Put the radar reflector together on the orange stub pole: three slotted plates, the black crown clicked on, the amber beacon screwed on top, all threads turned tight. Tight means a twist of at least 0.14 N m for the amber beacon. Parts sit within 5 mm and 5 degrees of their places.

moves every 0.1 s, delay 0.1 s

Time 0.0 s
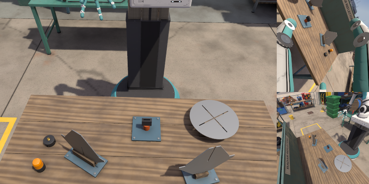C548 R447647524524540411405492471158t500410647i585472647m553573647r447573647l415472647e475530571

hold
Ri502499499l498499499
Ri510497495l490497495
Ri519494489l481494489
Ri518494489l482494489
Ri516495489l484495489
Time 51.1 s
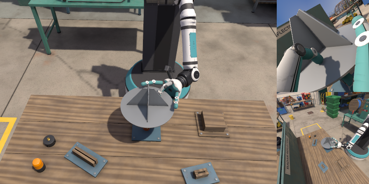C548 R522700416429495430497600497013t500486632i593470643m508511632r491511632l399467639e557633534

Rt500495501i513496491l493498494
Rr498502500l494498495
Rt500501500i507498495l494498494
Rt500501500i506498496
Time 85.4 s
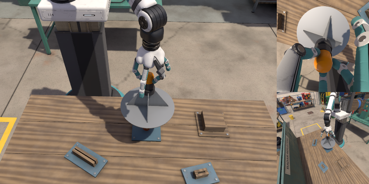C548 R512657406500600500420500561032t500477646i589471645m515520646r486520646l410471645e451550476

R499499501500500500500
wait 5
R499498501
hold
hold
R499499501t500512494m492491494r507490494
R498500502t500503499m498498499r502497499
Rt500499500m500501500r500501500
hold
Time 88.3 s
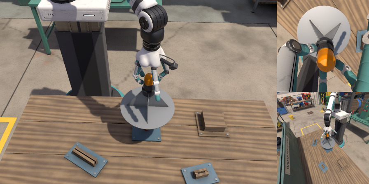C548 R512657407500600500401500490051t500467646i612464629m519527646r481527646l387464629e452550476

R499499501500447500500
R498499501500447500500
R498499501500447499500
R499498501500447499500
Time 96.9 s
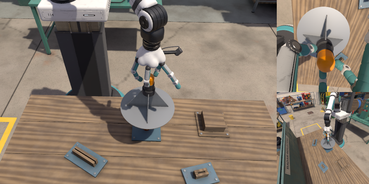C548 R512657407500600500441499420050t500467646i613463629m519526647r481526646l390464632e451550477

R499499501500447500500
R498499501501447500500
R498499501500447500500
R499499501500447500500
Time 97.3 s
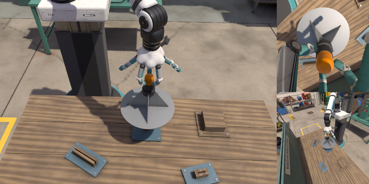C548 R512657406500600500516500401050t500467646i613463629m519526647r481526646l390465632e451550477

R499498502500447500500
R499498501500447500500
R499499501500447500500
R499499501500447500500
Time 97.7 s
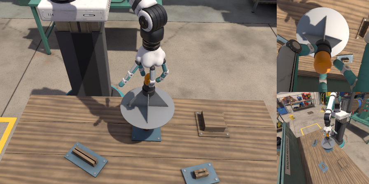C548 R512657406500600500575500434050t500467646i613463629m519526647r481526646l390465632e451550477

R499499501500447500500
R499498501500447500500
R499499501500447500500
R499499502500447500500
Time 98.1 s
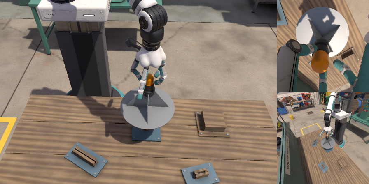C548 R512657406500600500598500518050t500467646i613463629m519526647r481526646l390465632e451550477

R498499502500447500500
R498498501500447500500
R499498501500447500500
R499499501500447500500
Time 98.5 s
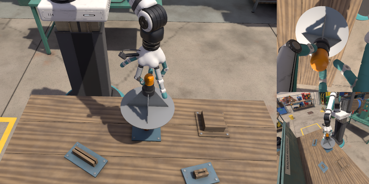C548 R512657406500600500564500577050t500467646i613463629m519526647r481526646l390465632e451550477

R499499501500447499500
R499499501500447499500t500501500m499498500r501499500l497499497
R499499501500447500500t500505500m497495500r503496500
R499499501500451500500t500508500m495493500r505493500
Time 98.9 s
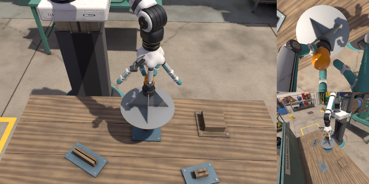C548 R512657406500600501490499600048t500467646i613463629m519526647r481526646l390465632e451550476

R499498502500469500500t500510500m497496500r503496500
R498498502499492500500t500505500m497496500r503496500
R498499501499520500500t500500499m499499500r500499500
R499499501500542500500t500504497i499500502m496494497r504495497l499499499
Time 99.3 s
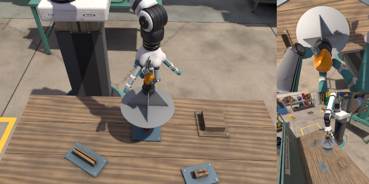C548 R512657407500600500466500594036t500474647i613463629m516521647r485521647l389464631e451550477

R499499501500552499500t500511494i497501503m493491494r506491495l502500502
R499499501500554500500t500515493i494502505m491489493r507489494l505501504
R499498501500553500500i494502505m492490494l507502506
R499498501500553500500i494502505l506502505
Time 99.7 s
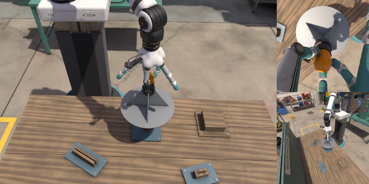C548 R512657407500600500534500594033t500476646i609465632m514519646r486520646l392465634e451550477

R499498501500553500500i494502505l506502505
R499498501500553500500i494502504
R499498501500553500500i494502504
R499498502500553500500i494502504l502501501
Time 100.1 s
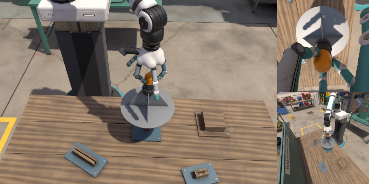C548 R512657406500600500591500542033t500476646i602467638m514519646r486520646l399467639e451550476

R499498502500553500500i493502504
R499498501500553500500i493502504r506489494l501501501
R499498501500553500500i493502504l504501502
R499498501500554500500i494502503
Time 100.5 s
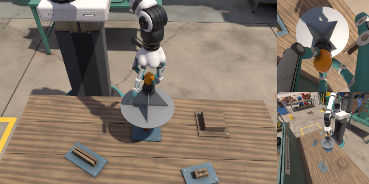C548 R512657407500600500594500465033t500476646i594469642m514519646r486520646l400468640e451550477

R498498501499554500500l502500501
R498498501499553500500l503501502
R499498501500553500500
R499498501500553500500
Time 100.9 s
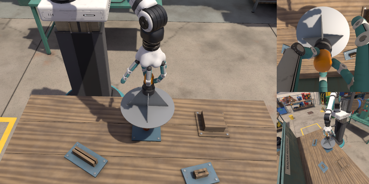C548 R512657407499600500541500409033t500476646i589471645m514519646r486520646l405469643e451550477

R499498501500553500500r505489495l501500500
R499498502500553499500
R499498501499553499500
R498498501500553500500l502501501
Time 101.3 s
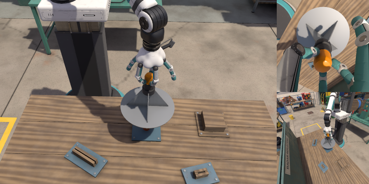C548 R512657407500600500463500407033t500476646i589471645m514519646r486520646l407469644e452550476

R499498501500553500500
R499498501500553500500
R499498502500553500500
R499498502500553500500
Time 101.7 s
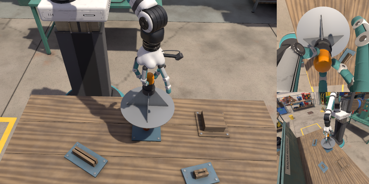C548 R512657407500600501405500470033t500476646i589471645m514519646r486520646l409470644e452550476

R499498501499553500500
R499498501499553500500
R499498501500553500500
R499498501500540500500
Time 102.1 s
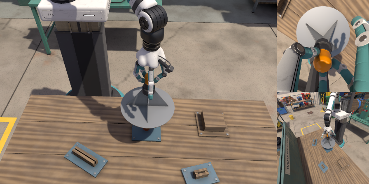C548 R512657407500600500408500538033t500476646i589471645m514519646r486520646l409470644e452550477

R498498501500518500500
R498498502500504500500
hold
Rt500513494m492491495l501501500
R499498501t500506498m496496498r503495498l501500500
